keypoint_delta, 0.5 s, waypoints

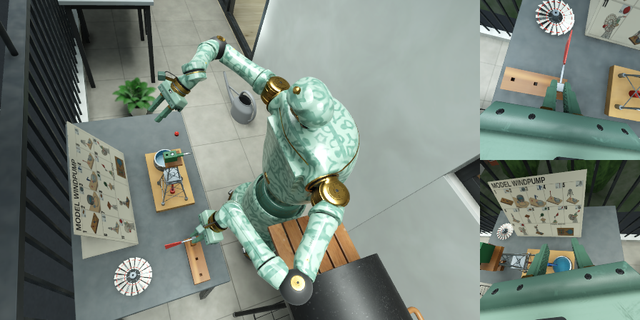R -147 826 684, -60 70 -40, -55 0 83, 43. L 41 1037 303, -50 85 -17, -33 0 95, 13. Base. Camera 1144, 17 83 53, 98 -20 0

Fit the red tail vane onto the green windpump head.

R500500500500500500500500500 L561337394504501487496501511 B500500500
